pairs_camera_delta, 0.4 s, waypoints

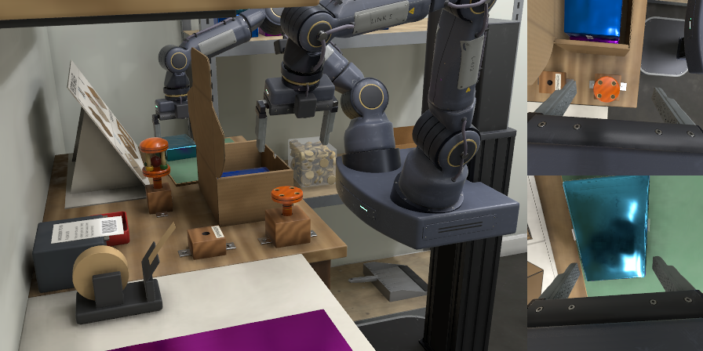R -223 -88 1523, 3 94 34, 92 -16 37, 106. L 53 -64 1022, -7 77 63, 96 -12 25, 110. Base. Camera 479, -3 -94 -34

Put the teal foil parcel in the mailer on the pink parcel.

R: position x=+0 y=+1 z=+0 rotation rx=+0.0 ry=-0.5 rz=-0.1 grip=-36 | L: position x=+0 y=+0 z=+0 | base forward=+0 left=+0 turn_left=+0.0
